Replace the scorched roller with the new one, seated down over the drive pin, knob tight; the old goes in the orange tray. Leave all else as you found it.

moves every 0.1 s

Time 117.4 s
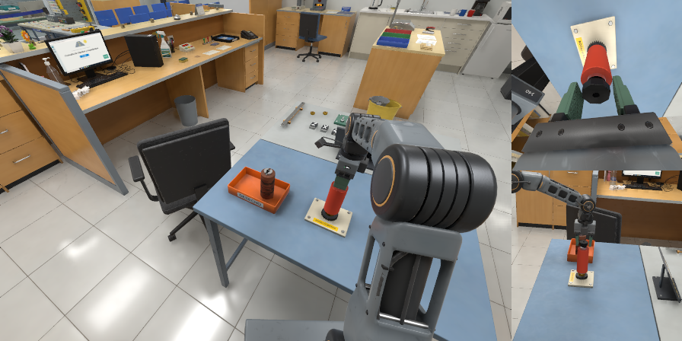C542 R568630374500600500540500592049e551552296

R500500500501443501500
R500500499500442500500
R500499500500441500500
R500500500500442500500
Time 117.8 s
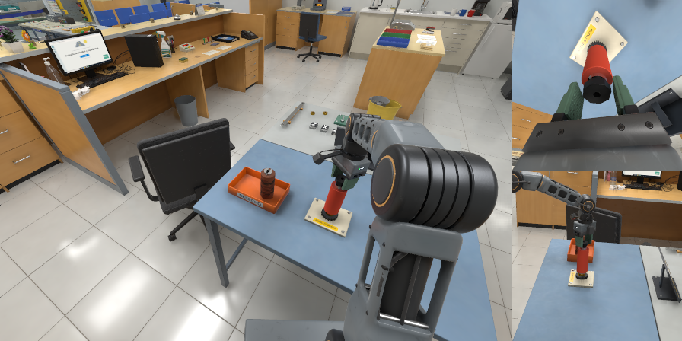C542 R568630374500600500459500591049e551552296

R500500500500443500500
R500500500500442500500
R500500500500442500500
R500500500500442500500
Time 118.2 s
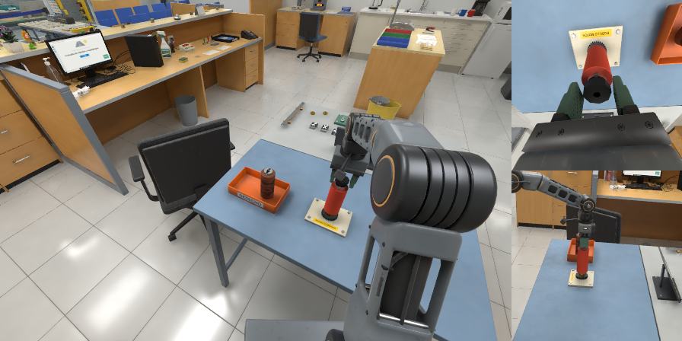C542 R568630374500600500405501531049e550552296

R500500500500443500500
R500500500500442501500
R500500500500442501500
R500500500501443500500
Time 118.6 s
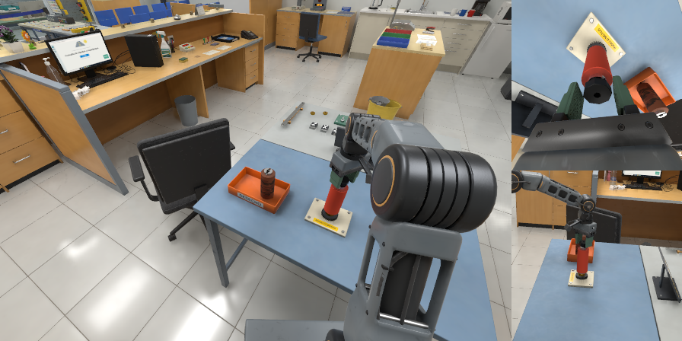C543 R568630374500600499413500450049e551552296

R500500500501442500500
R500500500500442500500
R500500500500442500500
R500500500501442500500
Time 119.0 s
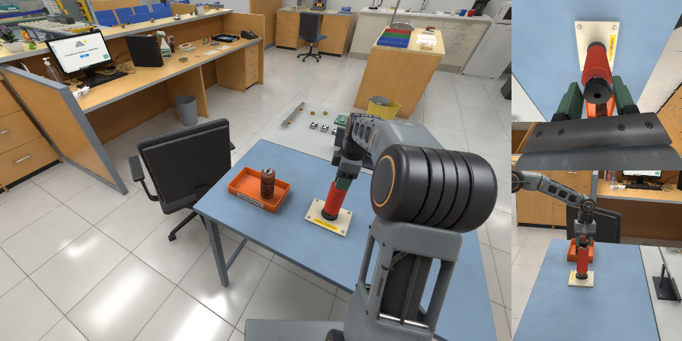C543 R568630374500600500479500402049e550552296

R500500500501442500500
R500500500500442500500
R500500500500446500460
R500500500500462500460
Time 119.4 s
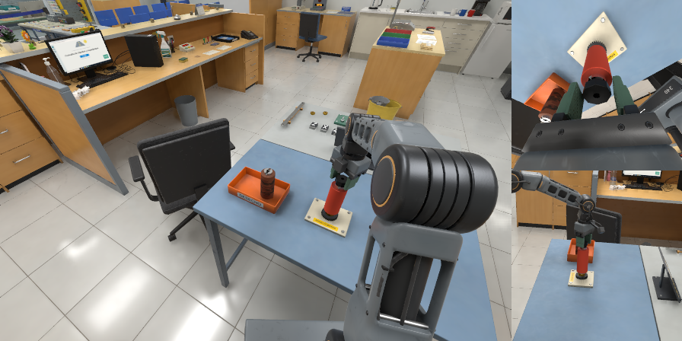C543 R568630374500600500557500418049e550552296

R500500500500481500460
R500500500500493500460
R500500500500498500461
hold
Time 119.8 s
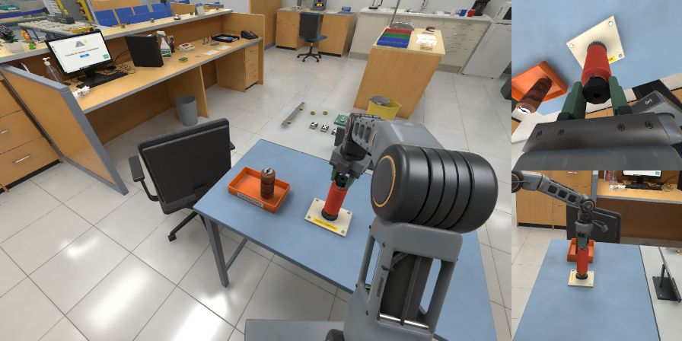C542 R568630374500600500571500429038e550552296

hold
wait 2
R500500500500522500500
R500500500500544500500
R500500500500553500500
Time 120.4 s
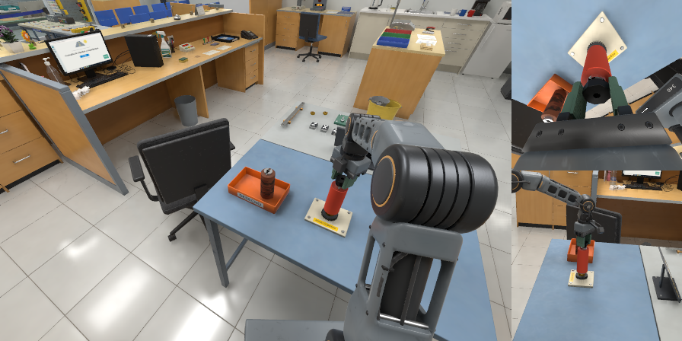C542 R568630374500600500538500407038e550552296

R500500500500554500500
R500500500500555500500
R500500500500554500500
R500500500499554500500
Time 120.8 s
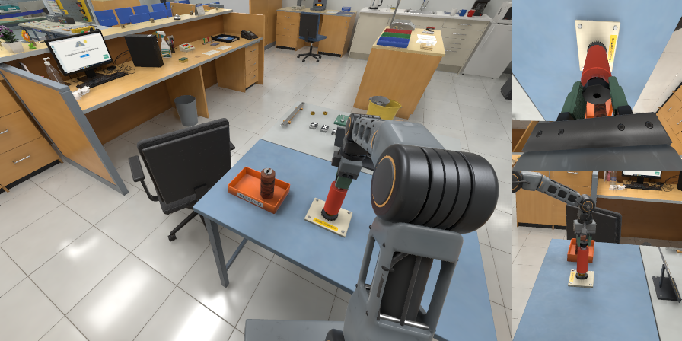C542 R568630374500600500461501408038e550552296

R500500501499554500500
R500500501499554500500
R500500501499554500500
R500500501499555500500
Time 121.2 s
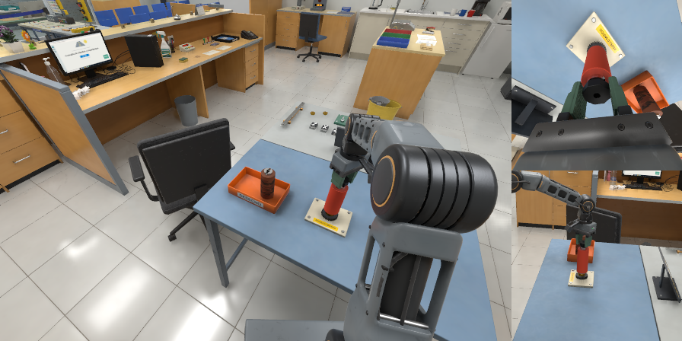C542 R568630374500600500408500462038e550552296

R501500501500555500500
R501500501500555500500
R501500501500554500500
R501500501500554500500
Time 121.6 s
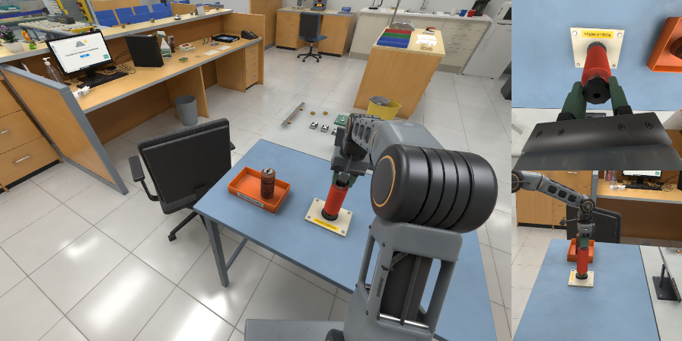C542 R568630374500600500408500538038e551552296

R501500501499554500500
R501500501499555500500
R501500501499555500500
R501500501499555500500
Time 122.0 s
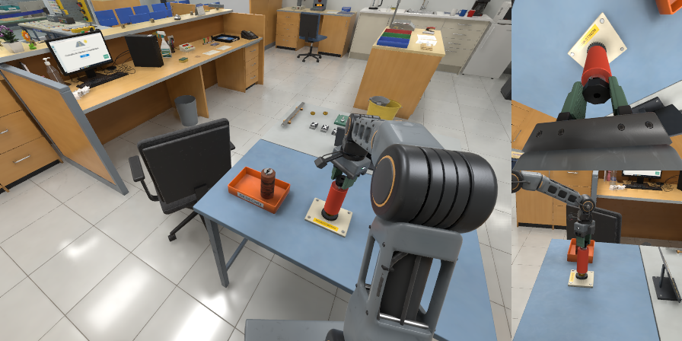C542 R568630374500600500462500593038e551552296

R501500501499554500500
R501500501499555500500
R501500500499555500500
R501500500499554500500
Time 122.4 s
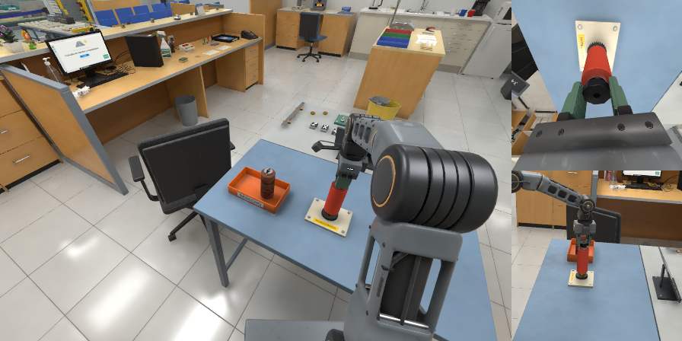C542 R568630374500600500539500592038e551552296

R501500500499554500500
R501500500499554500500
R501500500499554501500
R501500500499554501500
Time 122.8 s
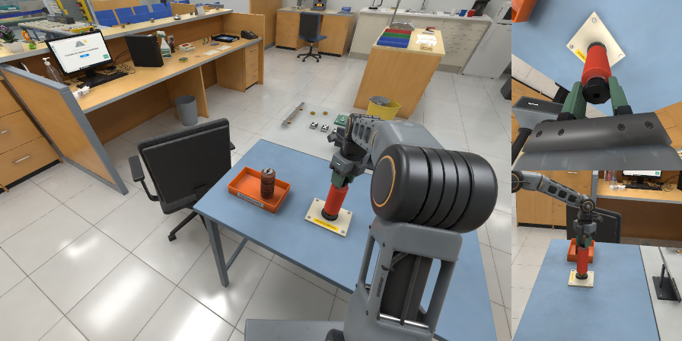C542 R568630374500600500592500538038e551552296

R501500500499552501511
R501500500500533500500
R501500500500513500500
hold
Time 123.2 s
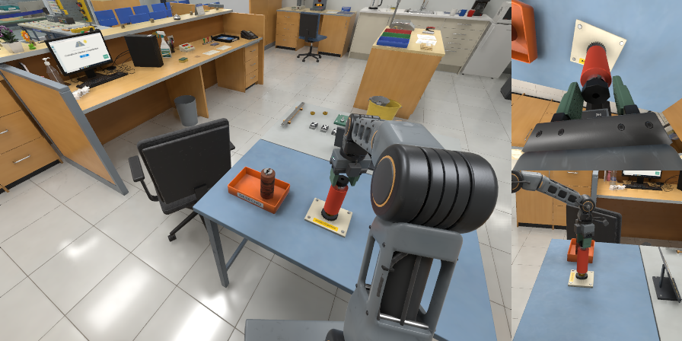C542 R568630374501600501600499499049e550552296

hold
hold
R500500500500478501500
R500500500500457501500
R500500500500447500500
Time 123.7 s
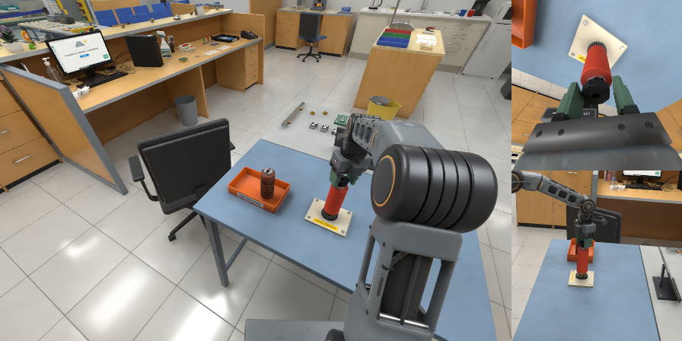C543 R568630374499600500596501528049e551552296

R500500500500446500500
R500500500500447500500
R500500500501447500500
R500499500501446500500
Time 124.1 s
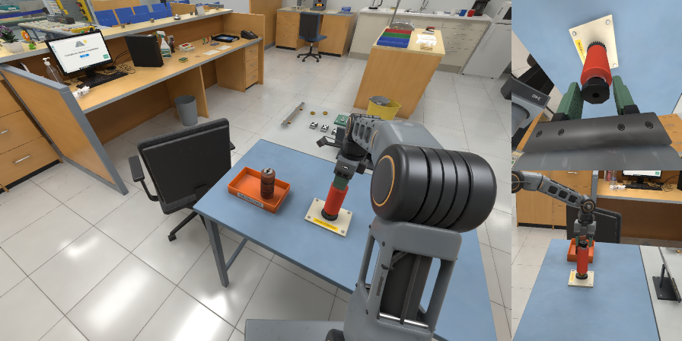C543 R568631374500600500549500587049e551552296

R500499500500446500500
R500500500500447500500
R500501500500447500500
R500500500500447500500
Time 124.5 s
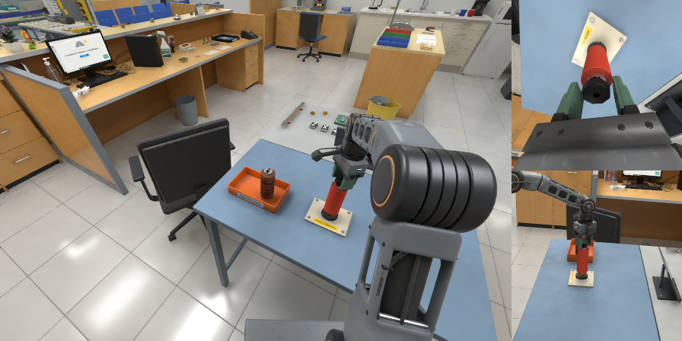C542 R568630374500600500474500597049e551552296

R500500500500447500500
R500500500500447501500
R500500500500446501500
R500500500500446500500
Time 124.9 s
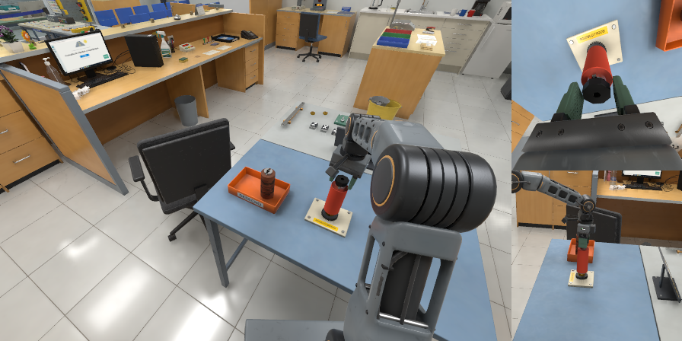C542 R568630374500600500414500552049e551553296

R500500500501450500460
R500499500500465500460
R500499500500481500460
R500500500
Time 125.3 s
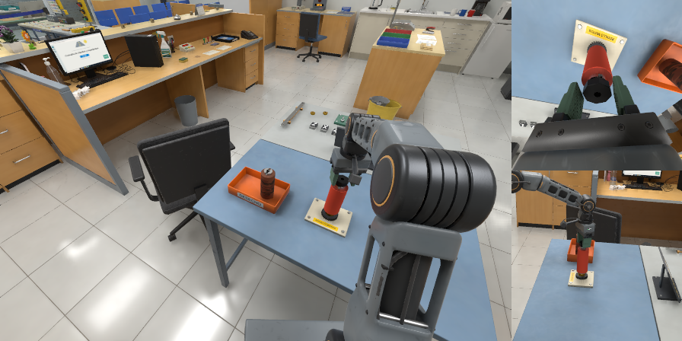C543 R568630374500600500400500502048e550553296

R500500500500498500460
R501500500500500500460
hold
hold
hold
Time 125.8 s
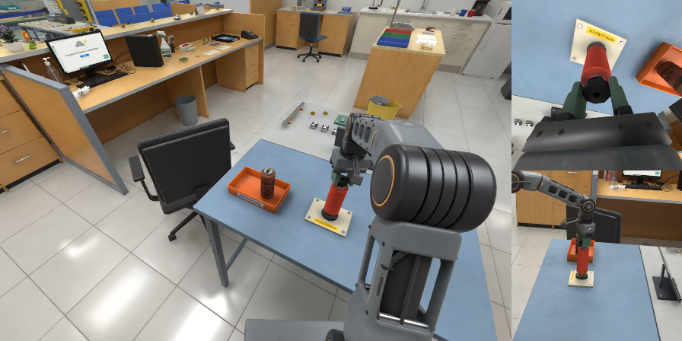C542 R568630374500600500400500500039e551553296

R501500500500521500500
R501500500500542500500
R501500500500552500500
R500500500500553500500
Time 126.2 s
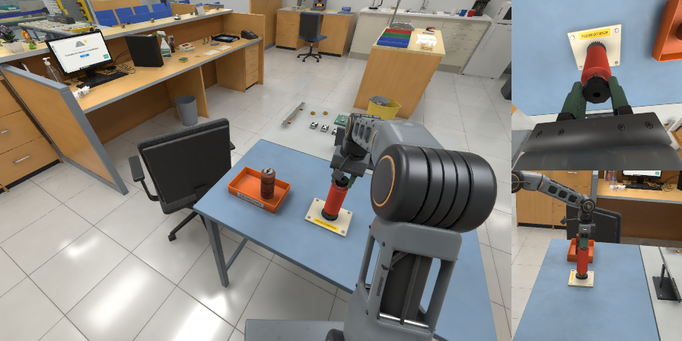C542 R568630374500600500416500554039e551552296

R500500500500552500500
R500500500499552500500
R500500500499553500500
R500500500499552500500
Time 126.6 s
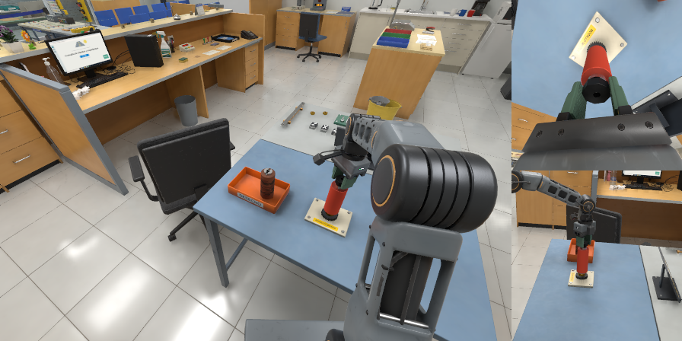C542 R568630374500600500467500594039e551552296

R500500500499553500500
R500500500499552500500
R500500500499552500500
R500500500499552500500
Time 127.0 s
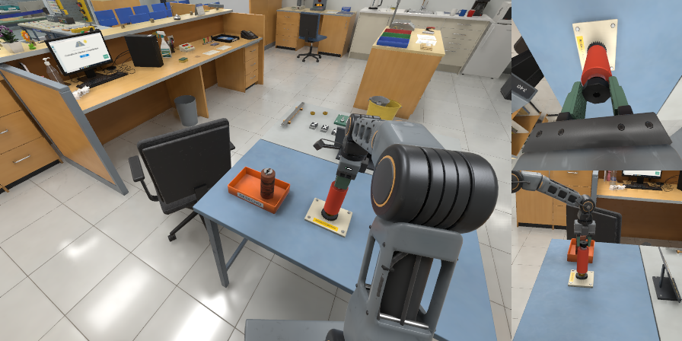C542 R568630374500600500549500587039e551552296

R500500501499552500500
R500500501499551500500
R500500501500546500500
R500500501500540500500
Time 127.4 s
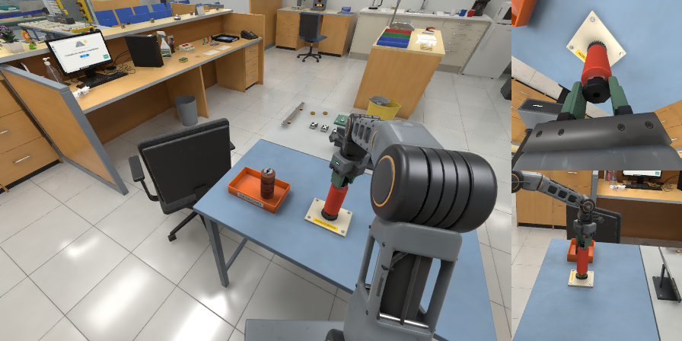C542 R568631374500600500591500542039e551552296

R500500501500531500500
R501500501500523500500
R501500501500514500500
hold
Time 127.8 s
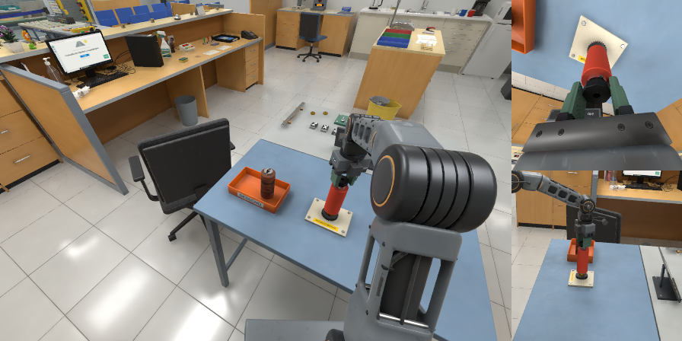C542 R568631374500600500599500512040e551552296

hold
R501500500500503500520
hold
hold
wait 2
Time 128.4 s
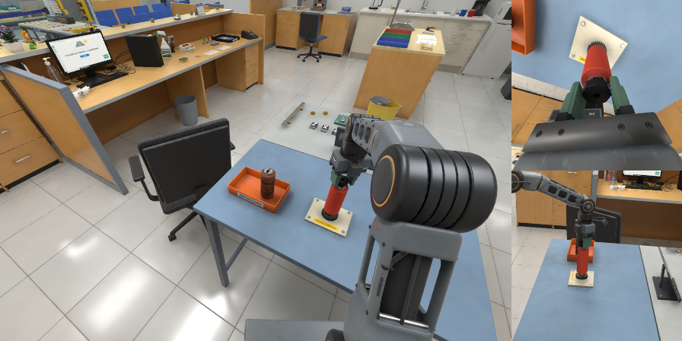C542 R568631374500600500599500511046e551552296

R500500500
hold
hold
R500498500500500500534
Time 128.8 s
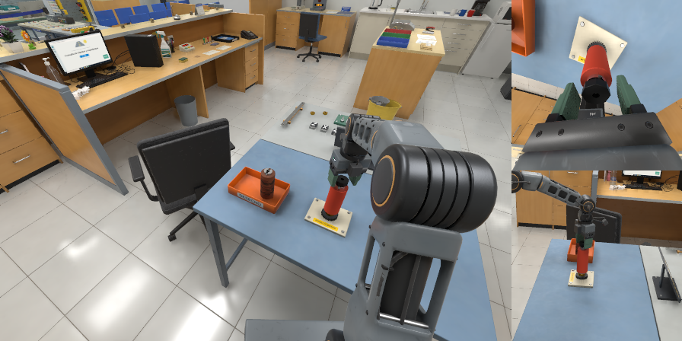C542 R568631374500600500600500509060e551552296

R500489500
R500477500
R500466499
R500462499
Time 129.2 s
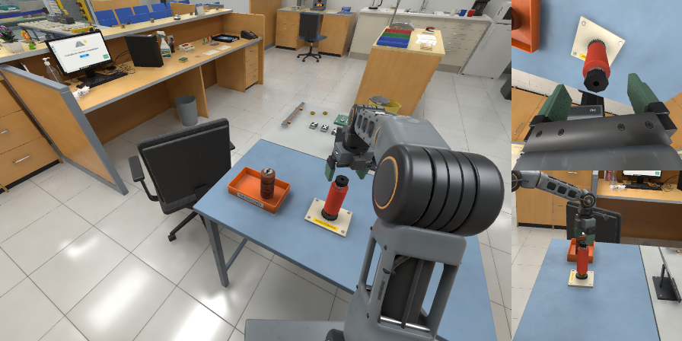C542 R568622374500600500600500509094e550551294

R500461499
R500463500
R500469500
R500475500
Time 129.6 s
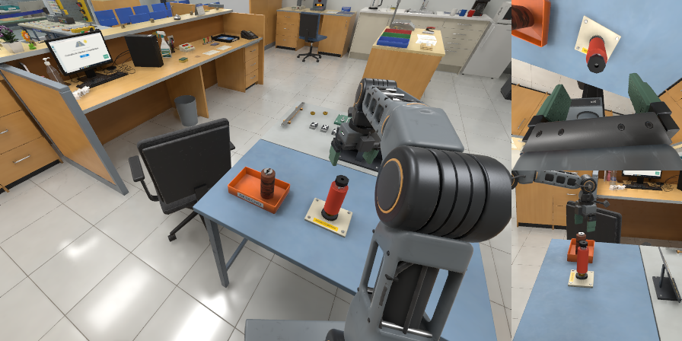C542 R568607374500600500600500509094e550550292

R500485500
hold
hold
hold
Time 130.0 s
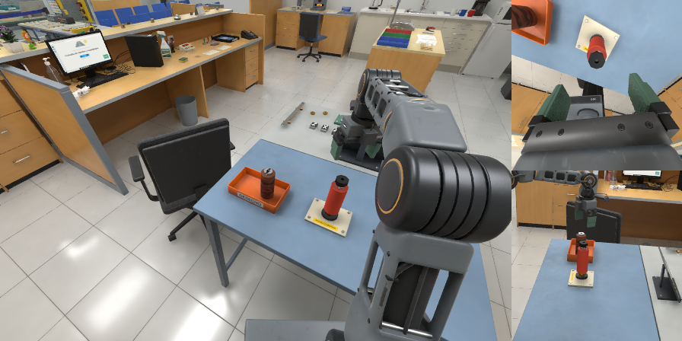C543 R568603374500600500600500509094e549550292

hold
hold
hold
hold
